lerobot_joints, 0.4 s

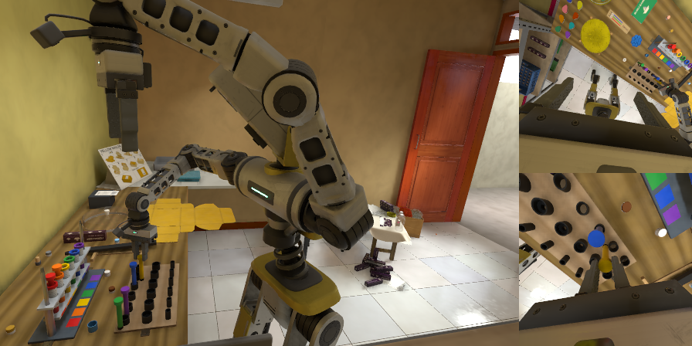R joints 64 85 -90 113 77 -68 -13, 328 -402 100, 0 -1 -100, 69 -72 1, 23. L joints 150 -1 -137 44 -21 112 -149, 440 78 611, 0 0 -100, 0 -100 0, 110. Torso joints 461. Base. Camera 517 573 693, -55 -79 -27, -83 56 7
{"right_j1.pos": 63.9, "right_j2.pos": 84.7, "right_j3.pos": -90.1, "right_j4.pos": 112.6, "right_j5.pos": 76.6, "right_j6.pos": -67.6, "right_j7.pos": -13.0, "right_grip.pos": 21, "left_j1.pos": 149.9, "left_j2.pos": -0.6, "left_j3.pos": -136.9, "left_j4.pos": 43.6, "left_j5.pos": -21.3, "left_j6.pos": 111.6, "left_j7.pos": -149.0, "left_grip.pos": 100, "t1.pos": 460.8, "forward.pos": 0.0, "left.pos": 0.0, "turn_left.pos": 0.0}

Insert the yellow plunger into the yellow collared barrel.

{"right_j1.pos": 68.9, "right_j2.pos": 88.2, "right_j3.pos": -83.8, "right_j4.pos": 116.7, "right_j5.pos": 82.1, "right_j6.pos": -77.5, "right_j7.pos": -14.4, "right_grip.pos": 12, "left_j1.pos": 149.9, "left_j2.pos": -0.6, "left_j3.pos": -136.9, "left_j4.pos": 43.6, "left_j5.pos": -21.3, "left_j6.pos": 111.5, "left_j7.pos": -149.0, "left_grip.pos": 100, "t1.pos": 460.8, "forward.pos": -0.1, "left.pos": 0.0, "turn_left.pos": 0.0}
